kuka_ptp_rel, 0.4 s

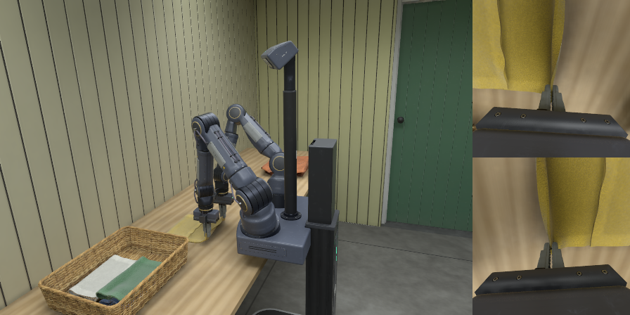R joints -5 47 3 123 -64 25 -24, 363 -137 841, 2 0 -100, 100 7 2, 4. L joints -35 53 -16 122 -25 15 -39, 350 66 842, 3 0 -100, -100 -3 -3, 3. Torso joints 570. Base. Camera -350 1312 1612, 38 -88 -28, -92 -38 -5

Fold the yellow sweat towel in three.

R: PTP_REL {A1 4.62, A2 -2.49, A3 7.23, A4 -4.86, A5 10.35, A6 9.72, A7 -10.76}
R: GRIP(0.0)
L: PTP_REL {A1 5.34, A2 -4.47, A3 4.94, A4 -4.51, A5 1.55, A6 10.56, A7 -4.79}
L: GRIP(0.0)
